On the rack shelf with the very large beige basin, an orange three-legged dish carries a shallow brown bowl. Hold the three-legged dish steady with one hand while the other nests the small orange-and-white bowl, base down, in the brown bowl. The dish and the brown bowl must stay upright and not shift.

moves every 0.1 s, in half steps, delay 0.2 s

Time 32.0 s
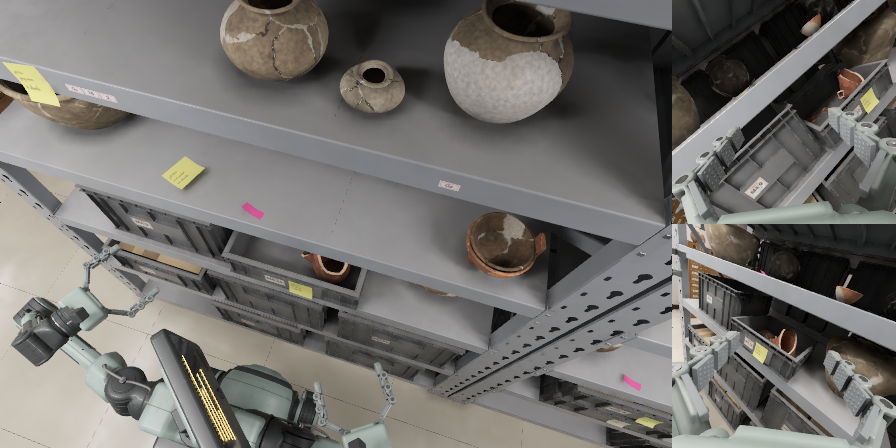C560 R507724290473507596596490528116e559797233 L389719346566507575567540438116e300776334

hold
R500496500 L500496500
R500486500e500484500 L500486500e500486500
R500470500e500470500 L500470500e502470504
R500458500e500458500 L500458500e498458496
R500450500e501450498 L500450500e491450486
R500450500e501450498 L500450500e494450491
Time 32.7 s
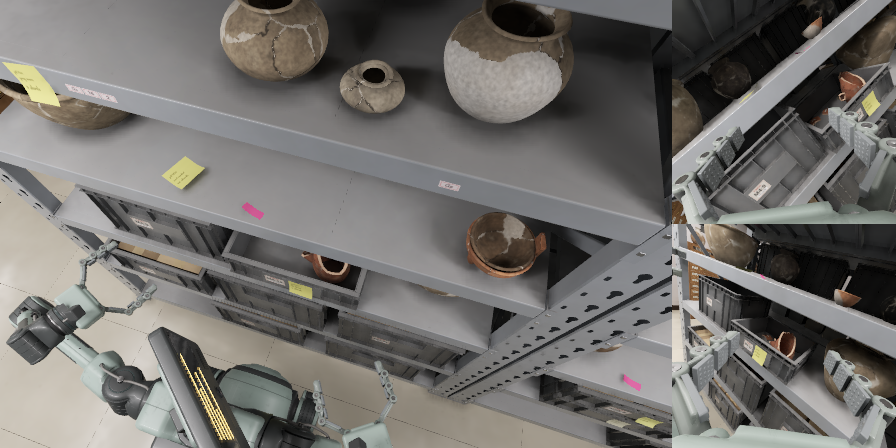C560 R507716290473507596596490528116e559790233 L389711346566507575567540438116e300770333

R500454500e500454500 L500454500e500454497
R500456500e500456500 L500456500e500456500
R500456500e500458500 L500456500e502456501
R500458500e500458500 L500458500e502458504
R500462500e500462500 L500460500e502460504
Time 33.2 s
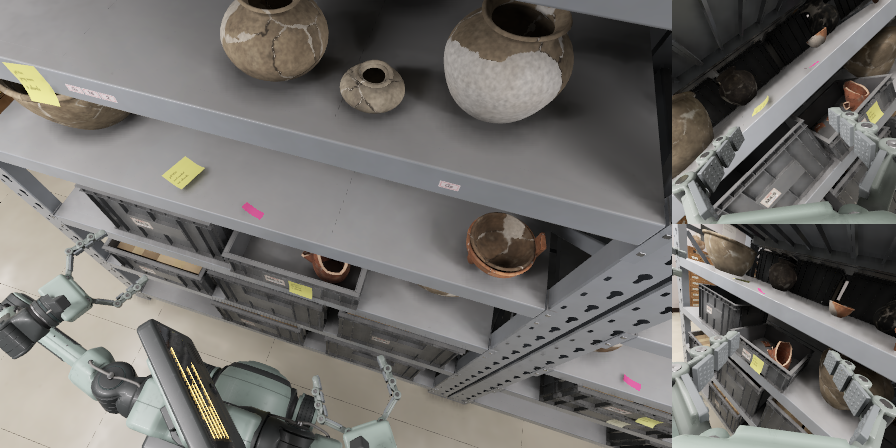C560 R507704290473507596596490528116e559777233 L389699346566507575567540437116e299757331

R500462500e500462500 L500462500e500462500
R500462500e499464502 L500462500e502462501
R500470500e498472503 L500470500e510468517
R500484500e498486503 L500484500e513482520
hold
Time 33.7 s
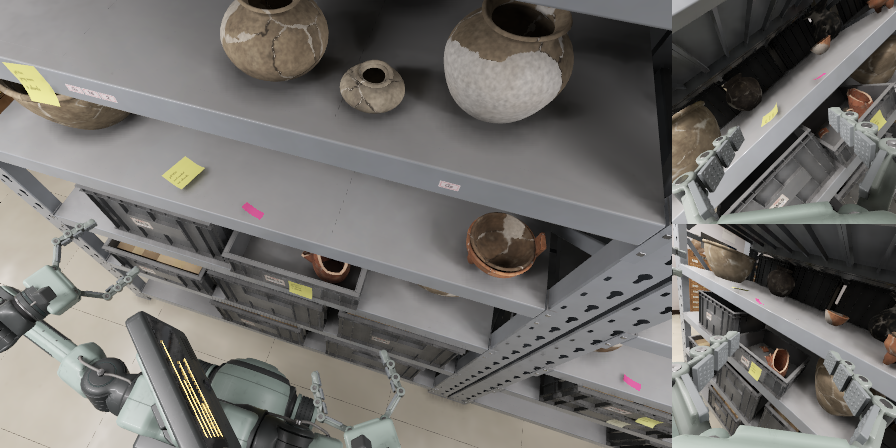C560 R507694290473507596596490528116e559767233 L388689346566507575567540438116e300746333

hold
hold
hold
hold
R508490509498498499500 L507490500497508500500
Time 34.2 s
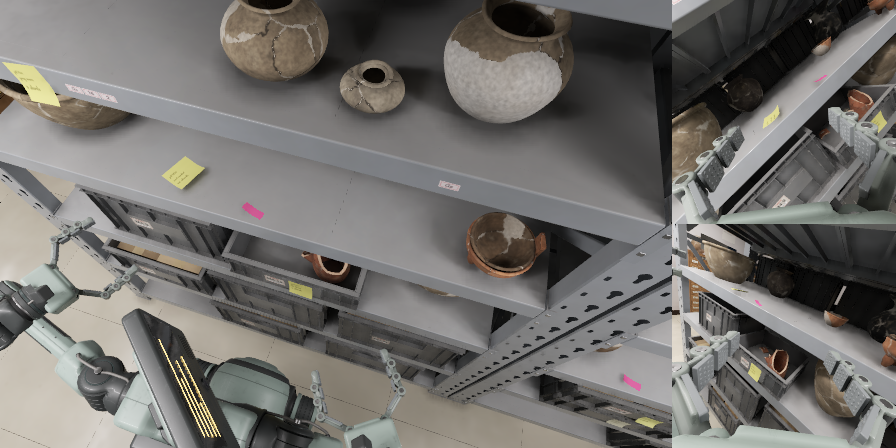C560 R507693290473507596596490528116e559766233 L389689346566507575567540438116e301746334

R517478520496498499500 L516478502494520501500
R526468539492496497500 L530462510488532499500
R531462558489494494500 L544448515484542495500
R535462574489494492500 L563442520480542490500
R535466584490494493492 L584444521478538489500e583464602
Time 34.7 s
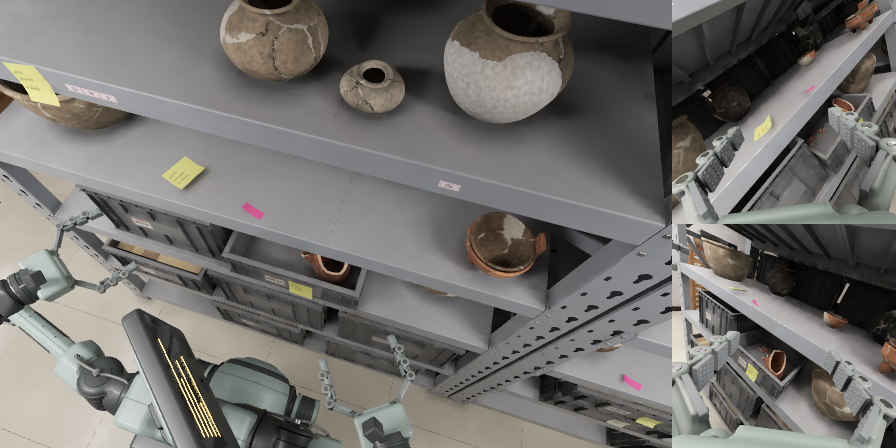C560 R512687298470514594594490532116e560758231 L395681348581512558551533421116e301743335

R533476592492494494500 L602456514479528492500e604454611
R528484599493492492484 L612470507480518497500
R522490597494492491500 L611480496486510499500
R520496597496494492478 L610486490487506500500
R517500600498494493500 L611492486489504502500
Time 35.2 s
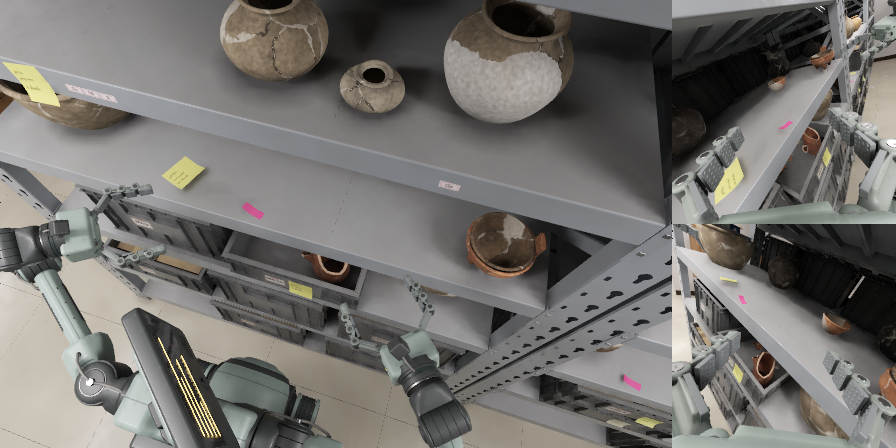C560 R520681326464526590590485541100e561739231 L425670350592518534532513406116e324729358

R516502599499494492490 L610496480492502501500
R516504599499494492500e496438529 L608498476494500501500
R518504599498494493488e494438538 L606502475496500499500
R523502600498494493500e492438547 L609506474
R526498599499496492500 L608508473497500498500
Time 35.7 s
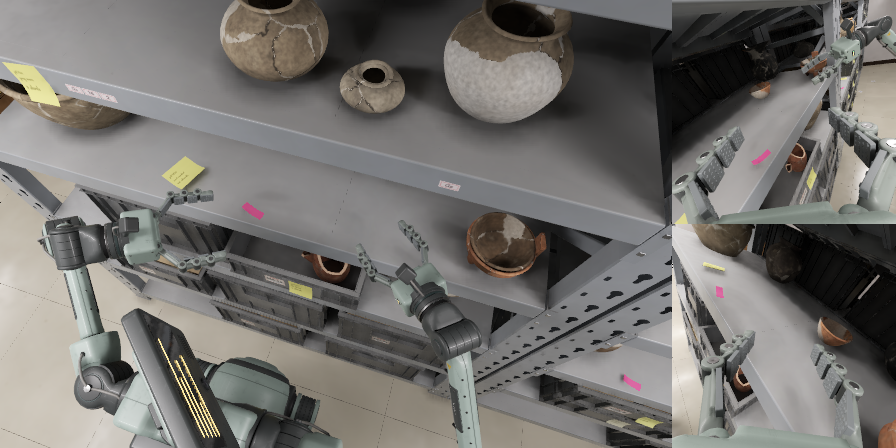C560 R526682354460532586586480548076e560721237 L455670345592522531530507405116e347715365

R527494598498496493500 L607510470
R530492597498496493500 L606512472498502496500
R530490597498496493500 L606514472499504494500
R525488596496496492500 L605518476499506494500
R520488590496496492500 L607520480499508492500
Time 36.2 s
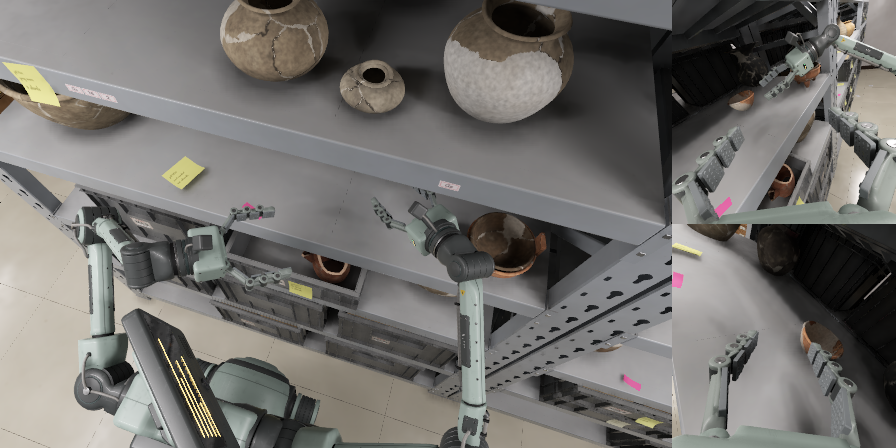C560 R533681378458538583582477552076e555704256 L481672338593521530530505405116e370706366

R515488584498494493500 L606524485499510492500
R509492564500494497500e475486576 L608526489500512490500
R503496540500496500500e484498551 L606528495498512489500
R502498517 L604532505498512489500
L601536516500514487500
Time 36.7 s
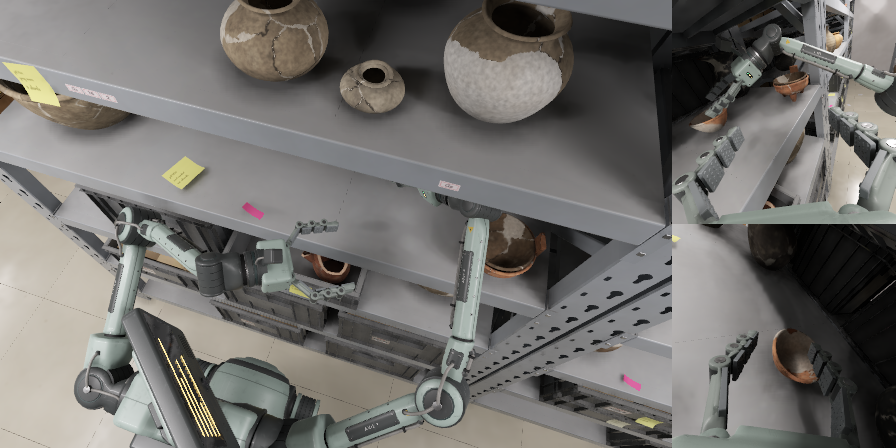C560 R536679397455542579578475558076e547696278 L511679335597515521521502402116e392711367

R499498502 L592536527501514486500
L579538534500512487500
L554530531500508490500e523540502
L533520522500504493500
L516510509501502496500
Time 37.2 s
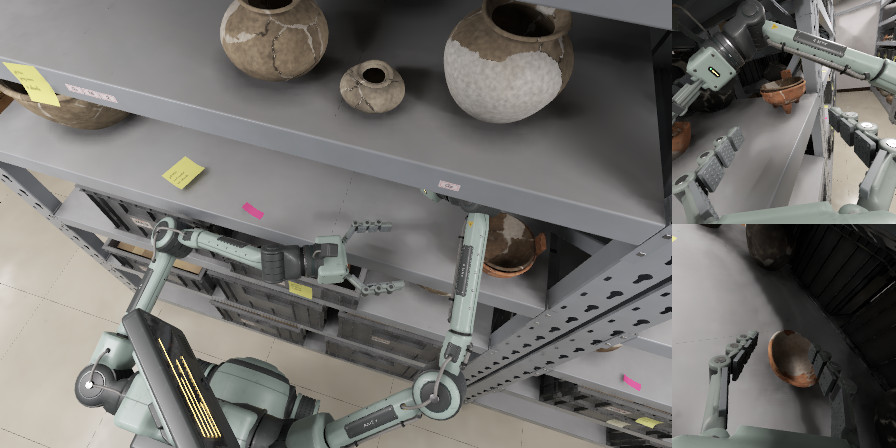C560 R537678398455542579578475557076e547696279 L534689342599505510510500401116e404724367

hold
hold
hold
hold
R494506505498500499460
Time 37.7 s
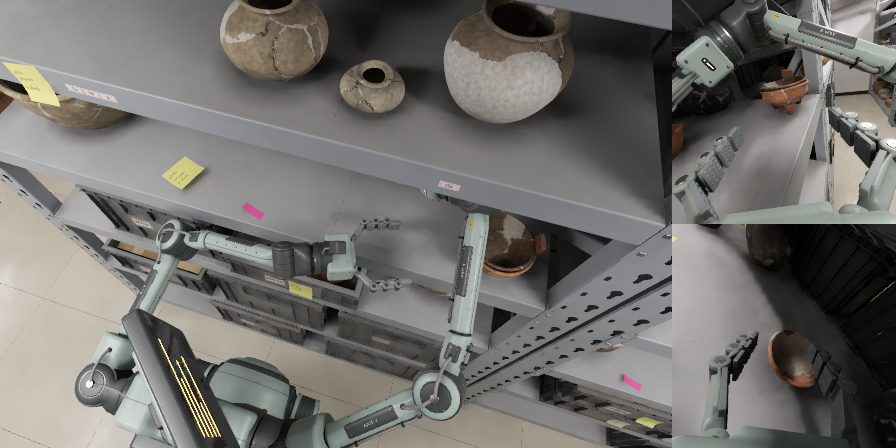C560 R536678398455542579578474557076e547696279 L535690343599504510510500400116e405726367

R485514514500500497460
R473526522501500498460
R470534527500500500500
R478534523500500500460
R486526515500500500470
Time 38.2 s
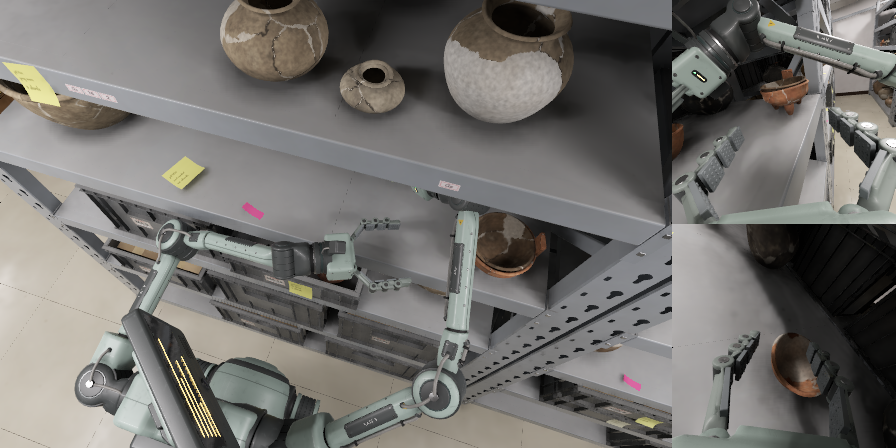C560 R531683402456543579578474557060e547697280 L535690343599504510510500400116e405726367

R495520506
R496516505
R498510503
hold
hold
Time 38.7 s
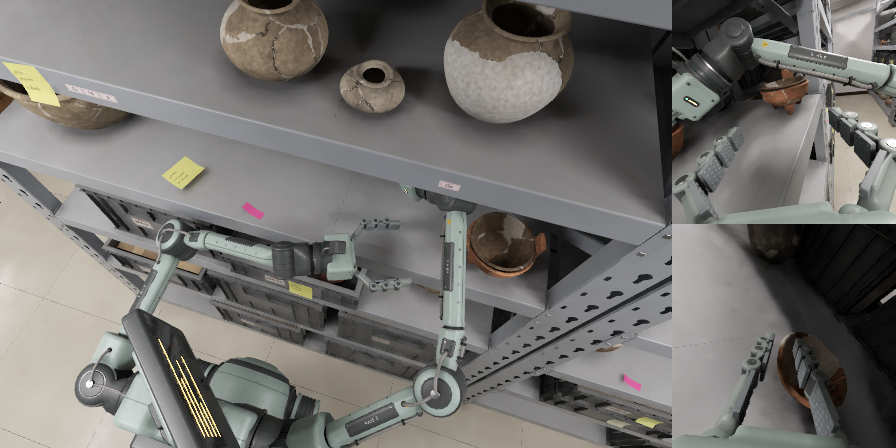C560 R529689405456543579578474557030e548698280 L535690343599504510510500400116e405726367

R501500498500500500470
hold
hold
hold
hold
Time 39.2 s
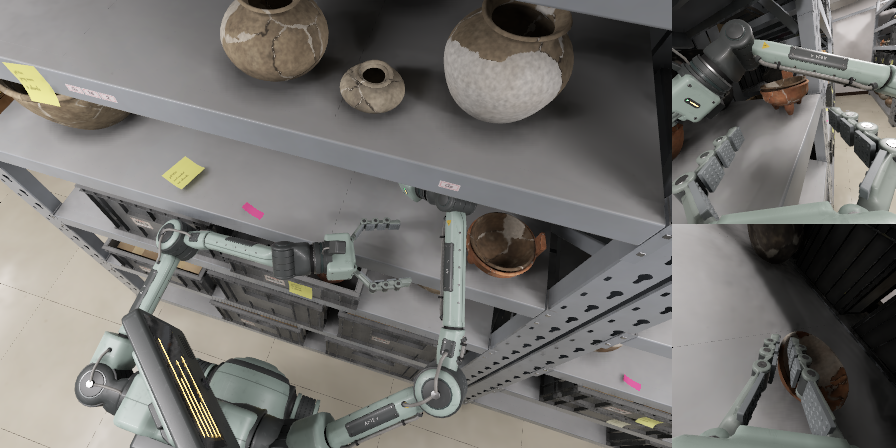C560 R529689405456543579578474557004e548698280 L535690343599504510510500400116e405726367

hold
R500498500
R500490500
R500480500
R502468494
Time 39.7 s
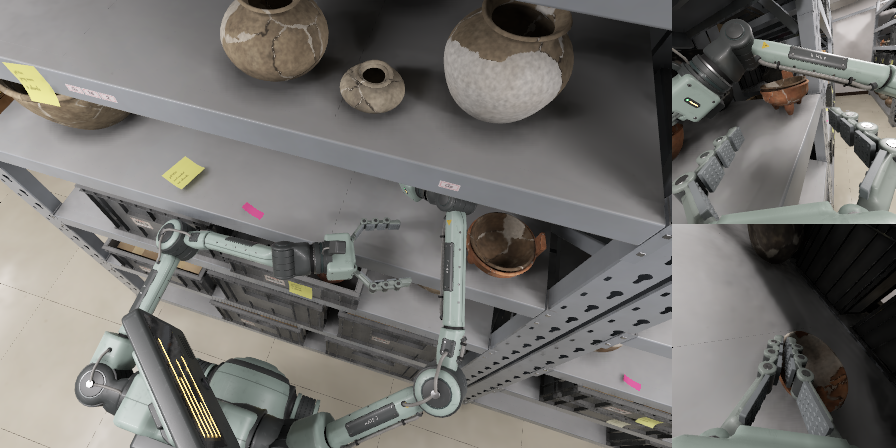C560 R530689405456543579578474558004e548698280 L535690343599504510510500400116e405726367

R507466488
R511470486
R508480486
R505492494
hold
